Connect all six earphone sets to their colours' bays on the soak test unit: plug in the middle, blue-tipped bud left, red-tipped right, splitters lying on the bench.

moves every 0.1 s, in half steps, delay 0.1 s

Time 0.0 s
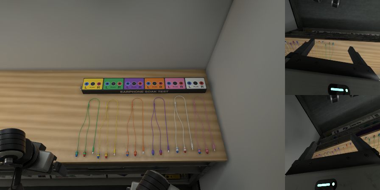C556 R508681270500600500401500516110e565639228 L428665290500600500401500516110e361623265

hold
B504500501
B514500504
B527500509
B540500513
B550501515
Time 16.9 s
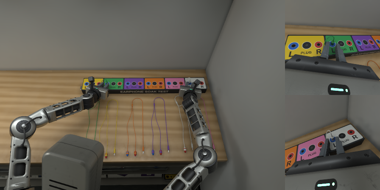C556 R571729425519544588598500479020e564693305 L450730424525550583596500472020e386679332

R480474398459498508506 L474474399462498512506e459448467
R482484397455496509500 L479482394455496511500
R489498400451494508500 L488496396453494512500
R494508403449490509500 L494510396452490512500
R497516406449490509500 L497518398451486510500
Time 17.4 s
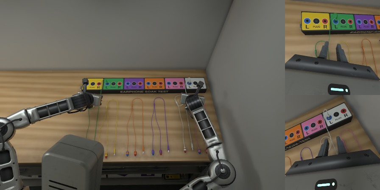C556 R566724398513575565598499481026e572685291 L444724397516578561597500475026e377666324

R497518406448490507500 L499518397451486508500
R499516405448490507500 L499518397449486509500
R500516403448490505500 L499516397451486508500e513496501
R500514403448490505500 L501516397450486506500e509500502
R500512403447490503500 L501516397450486505500e503506505
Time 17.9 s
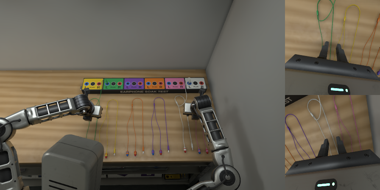C556 R565728371503597524600500491026e574683287 L443728369503598521599500488026e379663323

R501514407447490501500 L501516399451486502500e500512508
R502516411451492500500 L503518404453488502500e496518509
R500520419457494501500 L502522417459492500500
R502526434467496500500 L504528433467494500500
R502528452475498500500 L502528452477496500500
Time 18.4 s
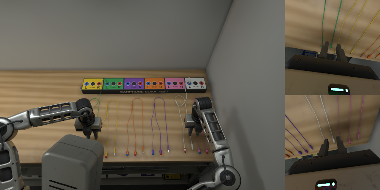C556 R565732347500598479600500499026e574684287 L443733343500598478600500499026e378667325

R501522471485500500500 L501522471485500500500
R498512486492500500500 L498512486
L499504494498500500500
hold
R500500500
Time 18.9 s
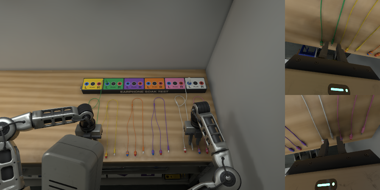C556 R565737339500594466600500500026e575686286 L443738335500594467600500500026e378670326

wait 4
R500508500498500500496e497494505 L501508498496498501496
R500518500494500500500 L501518496494498500500
R500524502492498500500 L501524496492498500500
R500526500492498500500 L499524496492498500500
R500520500 L500518498
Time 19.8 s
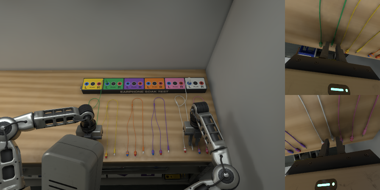C556 R565740339500593463600500501022e574685288 L443741334500593463600500502022e378673328

R500512500 L500512500
hold
hold
R500500500500500500478 L500504500500500500478
hold
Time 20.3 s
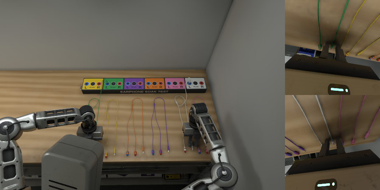C556 R565743339501592461600500501022e573686289 L443743334501592461600500502022e378674328

hold
hold
hold
hold
R499492504502500500500 L499494502502500500500
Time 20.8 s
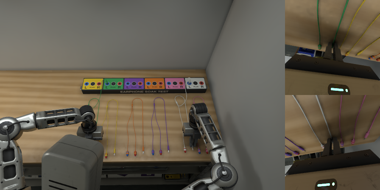C556 R565743339501592461600500501007e574686289 L443743334501592461600500502007e378674328

R499482513506500500500 L499484511506500500500
R500462531515500500500 L500462533516500500500
R503448551525498500500 L504448555525500500500
R509448570532494498500 L510446574535494499500
R519456582538488496500 L522454585541488498500
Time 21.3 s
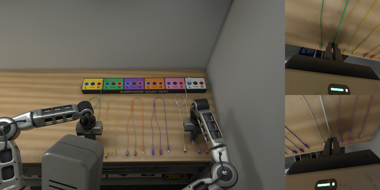C556 R565736346501596471600500502007e573684290 L443736341501596471600499502007e378670326

R528468586542482495500 L533468589542482495500e528468489
R538480585544478495500 L539480589544476495500
R542486584544474495500e501498498 L542484591545474497500
R542486582543472497500 L544484590545474497500
R539486581543472499500 L541484589543472499500
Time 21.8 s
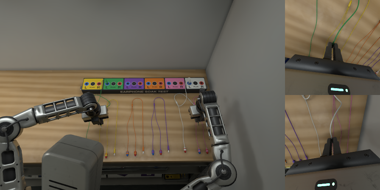C556 R574727369506599510598492518007e571682291 L452727365505599512598493519007e387662324

R537488581544474501500 L537484588544474501500
R529486583542482502500 L530484587544486503500
R519484582542494504500 L518482586543498506500
R505482583543508508500 L503482586541512506500
R498482583542520510500 L495482586541524508500
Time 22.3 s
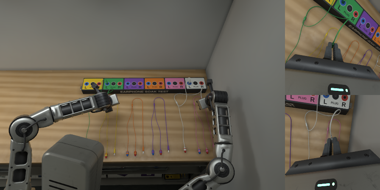C556 R582723391500588548594483531007e571685294 L461723389499586550594484530007e402660323

R493480584543526508500 L491482587541530506500
R492482582543528506500 L493482584540534504500e472522513
R492490581541528508500e484504525 L494488582541534506500e470534520
R495500578540530511500 L497498577539532507500e470548526
R498514575538530513500 L500514572537532509500e472562530
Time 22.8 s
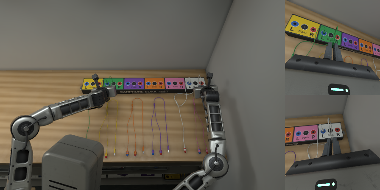C556 R581718414509563577599483502007e567688300 L460717413513562578599484497007e398665326

R499528568535526516500 L502530565534530514500e484566527
R499536552527520516500 L503538551528524513500
R499538535519514512500 L503538534521518509500
R499530519512508505500 L501530518512510505500
R500520506 L500520506
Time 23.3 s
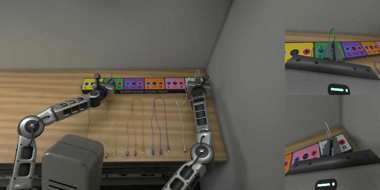C556 R581724430521541589597498477007e560693310 L461724428528540587595498470007e395680333

R500508500500502502500 L500508500
hold
hold
hold
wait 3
R500504500502500500500 L502504500502502500500
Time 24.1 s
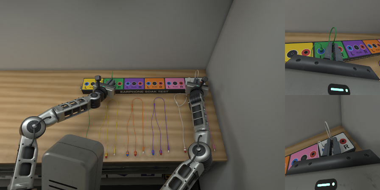C556 R581727431522539589597500476007e559695311 L461727429529539587595500469007e395683333

R500510500 L502510500504502499500
R500516500502498500500 L500516500
R500518500 L500518500
R500526500 L500524500
R500534500 L500532500
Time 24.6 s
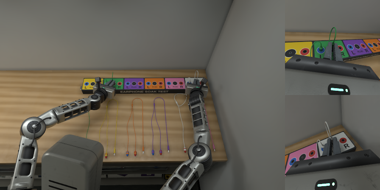C556 R581729431522537590597500477007e559696311 L461729429530536588595500468007e394686334

R500536500 L500538500
R500540500 L500540500
hold
R500528500 L500534500
R500516500 L500512500e506488499
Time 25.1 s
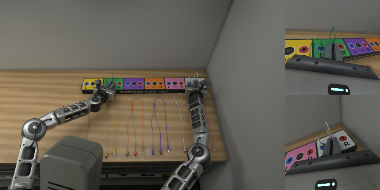C556 R581731431521535591597501477007e559699311 L461732429530535589595500468007e394689335

R500504500 L500500500e507476496
R500502500 L500498500e503484497
R500500500
hold
L500498500
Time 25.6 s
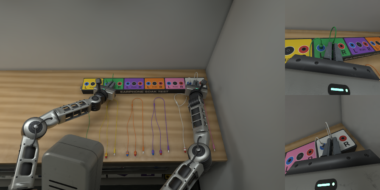C556 R581731431522538590597500477007e559697311 L461732429530537588595500468007e395687334

R500500500500502500513 L500498500500500500513
hold
L500498500
hold
R500500498 L500500498
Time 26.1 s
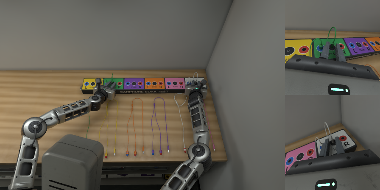C556 R581731431522538590597500476020e559697311 L461731429530537588595500468020e395686334

R498498492496500499500 L498498492498500500500
R495494481494500500500 L495492481494500501500
R492484459486500503500 L486484460487500505500
R486476437479500505500 L478478438479500507500
R479470417469498508500e541452440 L471470417469498510500e457430470
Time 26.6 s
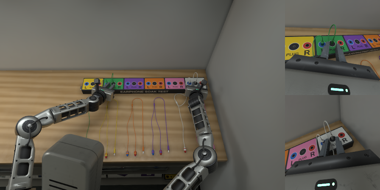C556 R580729424522545586597500475020e563694307 L459729422529544585595500468020e392681333

R475470401461498510506 L467470403462498512506
R471478394455496511500 L467478395456496513500
R469490392453494510500 L467490393453492516500
R468504397451490510500 L469506394450490515500
R468514399449488511500 L467516395450488513500
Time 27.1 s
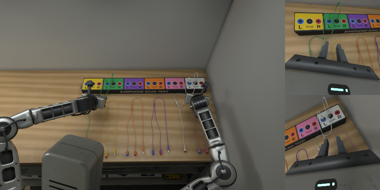C556 R572723397514575564598499479026e572685291 L449723395518575563596500472026e381664324

R468518399449486509500 L469520394449486511500
R468518399448486507500e501486489 L469518394449484511500e491488490
R468518399448486505500 L469518394449484511500e492490492
R470516398448486505500 L469516394449484509500e486500495
R472514398448488505500 L471516394448484505500e481506497
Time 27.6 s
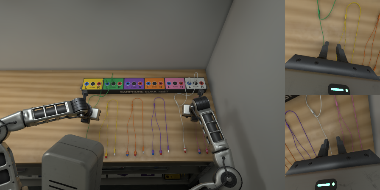C556 R563728369503597523600499492026e574682286 L440728366503597523599500486026e377660320

R472514398447488503500 L473514395448484505500
R473516402451488500500 L474516397450486505500
R479518408454490499500 L478520405455488501500
R487524423461494500500 L486524421463490499500
R493528440469496500500 L492528438469494502500
